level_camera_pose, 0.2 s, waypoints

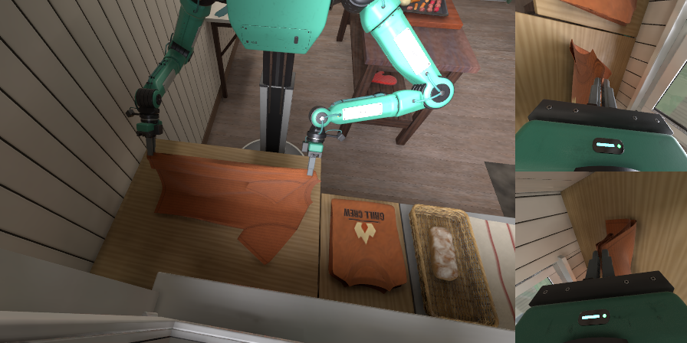R -436 825 583, -10 77 -63, 12 64 76, 5. L 190 827 488, -10 77 -63, -12 -64 -76, 4. Base. Camera 1871, -1 86 51, 100 1 0
R391706396490577437512564576005 L547707372490577437488436424004 B500500500

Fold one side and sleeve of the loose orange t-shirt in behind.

R391709400490577437512564576004 L548710377490577437488436424003
